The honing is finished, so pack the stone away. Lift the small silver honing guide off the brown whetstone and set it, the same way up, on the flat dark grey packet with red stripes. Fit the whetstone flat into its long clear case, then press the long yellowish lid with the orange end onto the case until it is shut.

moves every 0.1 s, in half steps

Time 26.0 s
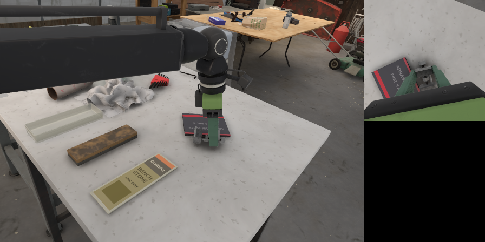C533 R539599386519598497486500401047e504533376

R499478501
R500492500
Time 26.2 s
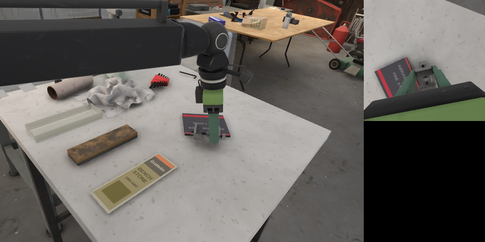C533 R539597387519598497486500401047e504531376

hold
hold
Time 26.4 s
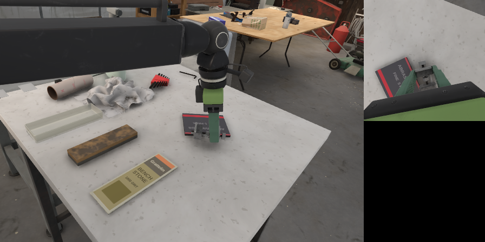C533 R539597387519598497486500401047e504531376

R500500517500490500500
R502498535500480500500
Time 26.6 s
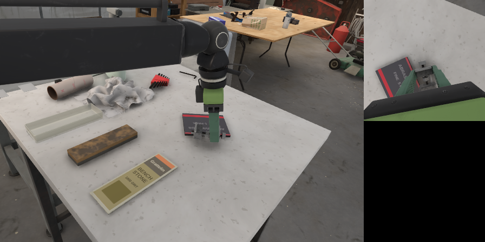C533 R539597388519598498488500401047e504531376

R502498555500470500500
R503500565500464500500
